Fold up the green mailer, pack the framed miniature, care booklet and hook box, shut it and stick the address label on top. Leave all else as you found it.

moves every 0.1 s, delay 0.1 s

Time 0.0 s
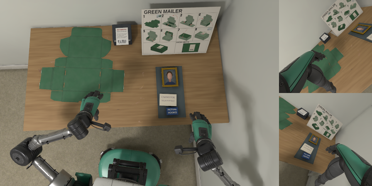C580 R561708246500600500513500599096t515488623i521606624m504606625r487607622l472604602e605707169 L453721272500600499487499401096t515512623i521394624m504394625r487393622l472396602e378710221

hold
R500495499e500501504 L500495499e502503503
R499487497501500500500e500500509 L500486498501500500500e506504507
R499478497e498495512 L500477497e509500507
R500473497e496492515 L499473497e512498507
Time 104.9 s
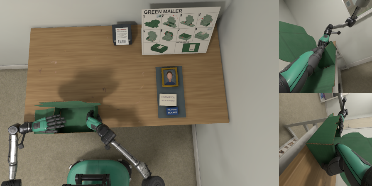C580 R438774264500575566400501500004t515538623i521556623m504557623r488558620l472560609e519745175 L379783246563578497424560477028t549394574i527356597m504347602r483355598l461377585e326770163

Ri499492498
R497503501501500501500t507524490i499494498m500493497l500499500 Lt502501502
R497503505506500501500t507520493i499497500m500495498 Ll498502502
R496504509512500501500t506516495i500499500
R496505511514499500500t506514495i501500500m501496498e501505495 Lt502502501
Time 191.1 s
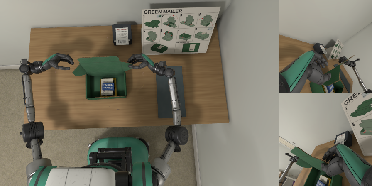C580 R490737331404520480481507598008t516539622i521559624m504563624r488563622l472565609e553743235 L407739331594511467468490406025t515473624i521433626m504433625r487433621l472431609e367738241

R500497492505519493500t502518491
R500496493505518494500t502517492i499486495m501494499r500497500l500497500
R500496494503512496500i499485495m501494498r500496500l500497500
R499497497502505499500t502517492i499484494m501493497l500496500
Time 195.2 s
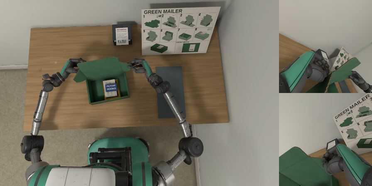C580 R489736329406531514514499599000t517543622i523555625m505555624r488554621l472554610e567738222 L429739329599514505505496400002t515461623i521443625m504444625r487447622l472446609e359754224

Lt500497500i500505500m500505500
Lt501496498i500503499m500502499
Lt502482493i499511496m500505497
Lt504472487i498516493m500507496
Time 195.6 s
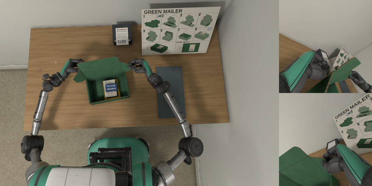C580 R489736329406531514514499599000t517543623i523555625m505555624r488554621l472553609e567738222 L429739329599514505505496400000t515458623i521447625m504448625r487449621l472447609e359754224

Lt504473487i498516493
L500499499t503484492i500511495m500504498
L500498499t503493496i504508497m500502499
Lt502502500i505503500m500499501
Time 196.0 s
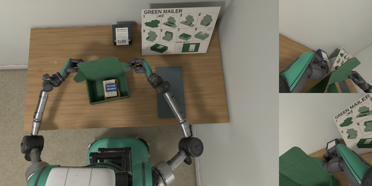C580 R489736329406531514514499599000t517543623i523555625m505555624r488554621l472553609e567738222 L429738329599514505505496400000t514453622i518446626m504449624r487449621l472447609e359754224

Lt501504501i502501500
Rt504526486m500491495r500497499
Lt500501500
L495500500499496500500r500499500l500499500
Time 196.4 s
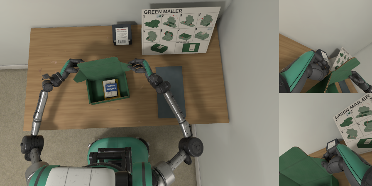C580 R489736329406531514514499599000t517543623i523555625m505555624r488554621l472553609e567738222 L429738329599514505505496400000t515457623i522447626m504448625r487449621l472447609e358754224

L486502499499488500500t500504500i500498500m500497500r500496500l500496500
L480502497499486500500t500508501i500493500m500493500r500492500l499493500
L478501496499490500500t500511501i499491500m500491500r500492500l500492500
L478501496498498500500t500507501i499494500r500494500l500493500
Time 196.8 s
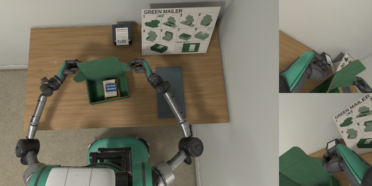C580 R489736329406531514514499599000t517543623i523555625m505555624r488554621l472553609e567738222 L423739329597514519520495402004t515463623i522443626m504444625r487444621l472442609e353753220

L479501495498506499500t500507501i500494500m500494500r500494500l500493500
L480500493498510499500t500505501i500496500m500495500r500494500l500494500
L483499491499512499500t500505500i500495500m500495500r500494500l500494500
L486498489499512499500t501504500m500496500r500495500l500496500
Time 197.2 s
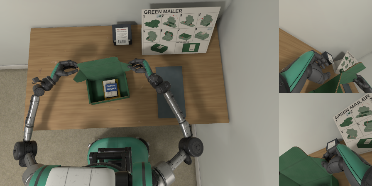C580 R489736329406531514514499599000t517543623i523555625m505555624r488554621l472553609e567738222 L414739326598514511512492401020t514471624i521436626m504436625r487436621l472434609e351752217

L490499488499512499500t501504500i500496500m500496500r500496500l500496500
L494498489499511499500t500504500i500496500m500496500r500496500l500496500
L501499491499509499500t500506500i500494500m500494500r500494500l500494500
L506499494499506499500t500504500i500496500r500496500
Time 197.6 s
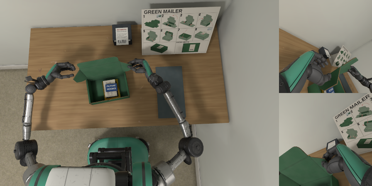C580 R489736329406531514514499599000t517543623i523555625m505555624r488554621l472553609e567738222 L411739321599512494495490401029t515475624i521431626m504431625r487431621l473429609e351753218

Rt505526486 L510500496499504500500t500507500i500494500m501493500r500493500l500493500
L511500496500503500500t500504500i500497500m501496500r500496500l500496500
L511499496t500508500i500493500m500493500r500493500l500493500
L511499496500499500500t500507500r500495500e497500497
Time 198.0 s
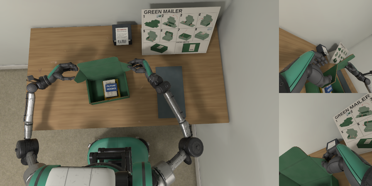C580 R489736329406531514514499599000t518543623i523555625m505555624r488554621l472553609e567738222 L415739319599511489490489401042t515481624i521425626m504424625r487424621l473422609e353753219

L511499496500498500500t500507500e495499496
L511500497500497500500t501505500i500497500m500498500r500497500l500498500e497500495
L512499498501496501500
L514499498501495501500m500499500r500499500
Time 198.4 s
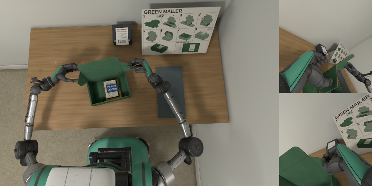C580 R489736329406531514514499599000t518543623i523555625m505555624r488554621l472553609e567738222 L419739318599511492493490401055t514490624i521419626m504420625r487419621l472417609e352753218

L514499499500495500500
L512499501500496500500t501498501
L508500501501497500500
L505499500t501496501
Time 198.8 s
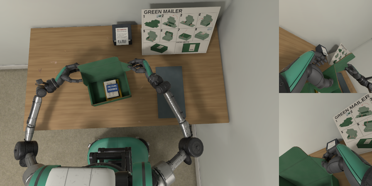C580 R489736329406531514514499599000t518543623i523555625m505555624r488554621l472553609e567738222 L425739318599512498499490400057t515491624i521419626m504419625r487418621l472416609e351753217

L502499500500499500500
Lt500496500
hold
L500500500t500496499
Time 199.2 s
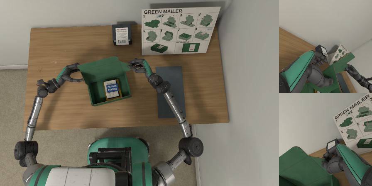C580 R489736329406531514514499599000t518543623i523555625m505554624r488554621l472553609e567738222 L425739318599512499500491400056t515490625i521419626m504419625r487418621l472416609e351753217

L503500499500498500500i500501500m500501500r500501500l500501500
L510501498499494500500i500503500m500502500
L514501498499492500500t500488499i500508499m500505499r500505500l500505500
L513501500499494500500t501476496i499514498m500508499
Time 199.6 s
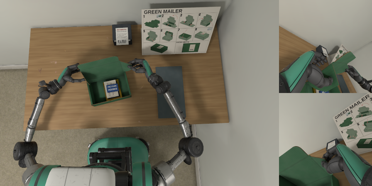C580 R489736329406531514514499599000t518543623i523555625m505554624r488554621l472553609e567738222 L427739318599512504505490401051t515487624i521420626m504420625r487419621l473417609e351753216

L510500503500496500500t501484498i499509499m500506499r500507500l500507500
L508500505500496500500t500493499i500505500m500505500r500507500l500507500
L506500504500497500500t499503501m500504500r500510500l500510500
L504500504500497501500i500501500r500508500l500508500
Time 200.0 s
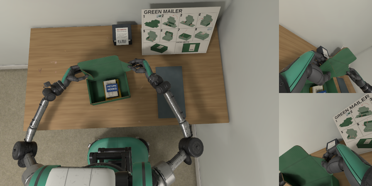C580 R490736329406531514514500599000t518543623i523555625m505554624r488553621l472553609e567738222 L431739320599512510511490401027t516471622i521431625m504428624r487427621l473426609e350752217

L503500504t500501501i500502500m500503500r500506500
Rt505525487i497483492m499491495 L502499504501498500500t500498500i500502500m500502500r500503500l500503500
L501499503i500502500m500502500r500502500
L500500503500498500500t500497500i500502500m500502500r500502500l500502500
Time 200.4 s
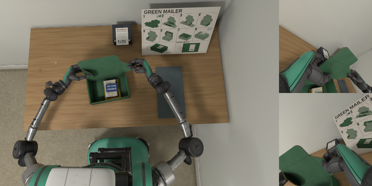C580 R489736329406531514514500599000t518543623i522555625m504554624r488553621l472553609e567738222 L432739321598513512514490401027t515474623i521433625m504431624r487434621l473433609e351752218

Rm501493497 L500500503t500497500l500502500
L500499502i500502500m500502500r500502500
L499499502500499500500t500496500i500502500r500502500l500502500
L499499502i500502500m500502501r500503500
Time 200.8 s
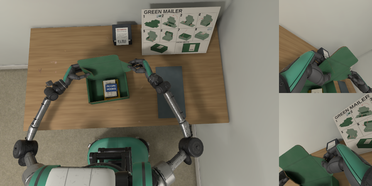C580 R489736329406531514514499599000t518543623i521556625m503554624r488553621l472553609e567738222 L432739322598513514515490402024t515473624i521435625m504433624r487436622l473435609e351752218

L499499502500499500500t500495499i500503499m500502500l500502500
L499499502t501493498i500504499m500503500l500502500
L499499502500499500500t501491498i500505499m500503499l500502500
L499499502r501503499
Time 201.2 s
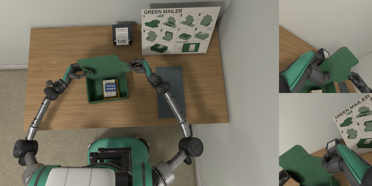C580 R489736329406531514514499599000t518543623i521556625m503554624r488553621l472553609e567738222 L432739323598513515516490402019t515471623i521437624m504436625r487438622l473437609e352752219

L499499502501499500500t501492498i500505499m500502499l500501500
Lt501492498i500506499m500503500r500503499l500502500
Lt501491498i500506499m500503500
Lt500491498i500506499m500503500
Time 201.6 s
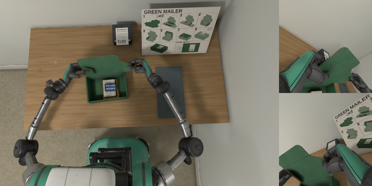C580 R489736329406531514514499599000t518543623i521555625m503554624r488553621l472553609e567738222 L432739324598513516517491402012t516466622i521440624m504439624r488440621l473439609e352752219

Rt504525487m501492496 L500500500t500490497i500507498m500503499r500502499l500502500
Lt500491497i499508497m500504499r501503499l500503500
Lt501490497i499509497m500505499r500501500
Lt501490497i499509497
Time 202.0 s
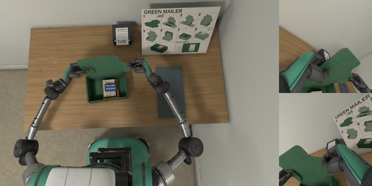C580 R489736329406531514514499599000t518543623i521555625m504554624r488553621l472553609e567738222 L432739325598513516517491402004t516461622i521443624m504442624r488442620l473442609e352752219

Lt501488496i500509497m500504499l500501500
Lt501487495i500510496m501505498r500501500l500502500
Lt501485494i500511496m501506498
Lt501484494i499512496r500502500l500502499
R499499497500504499500 Lt502483494i499512496m500506498l500502499
R496499492500509498500 Lt502481492i499513495m500507497r500502499
R493499487502512498500 L500499499t502479491i500514494m500508497r501502499
